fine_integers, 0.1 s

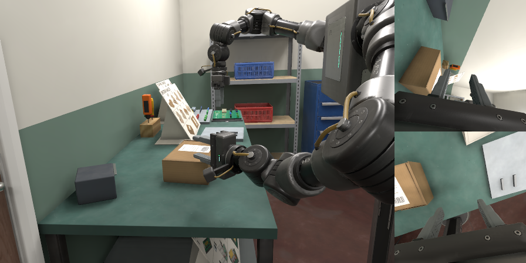R 525 -258 213, 0 0 -100, -2 -100 0, 70. L 508 228 163, 81 -59 0, 0 0 100, 40. Base. Camera 329 951 396, 24 -94 -24, -97 -23 -4
52521,-25832,21279,-31368,288,16,6986,50789,22833,16346,14455,7330,7346,4026,0,0,0

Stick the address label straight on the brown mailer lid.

done
